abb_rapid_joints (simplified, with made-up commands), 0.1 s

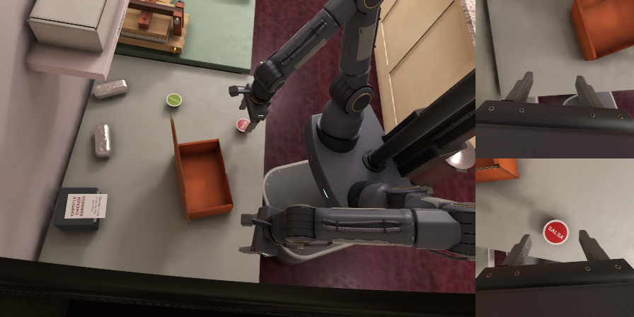R joints -3 13 -2 120 -31 43 26, 398 -238 75, 14 -1 -99, -8 -100 0, 79. L joints -6 24 7 95 -21 48 -9, 531 145 152, 30 -17 -94, -49 -87 0, 70. Torso joints 394. Base. Camera 739 267 1027, -26 -35 -90, -94 29 15
T_ROB_R: MoveAbsJ [-2.6,12.9,-1.5,120.0,-30.7,42.9,26.3], v10, fine, tool0;
T_ROB_R: g_MoveTo 78.8;
T_ROB_L: MoveAbsJ [-5.9,23.8,6.6,94.8,-20.6,47.7,-9.2], v10, fine, tool0;
T_ROB_L: g_MoveTo 70.3;
Set_torso [394.5];
Set_base [0.0,0.0,0.0];

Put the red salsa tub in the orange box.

T_ROB_R: MoveAbsJ [-1.8,16.3,-2.9,121.6,-33.1,37.7,27.7], v150, fine, tool0;
T_ROB_L: MoveAbsJ [-5.9,23.9,6.5,94.8,-20.6,47.7,-9.1], v10, fine, tool0;
Set_base [0.0,0.1,0.0];
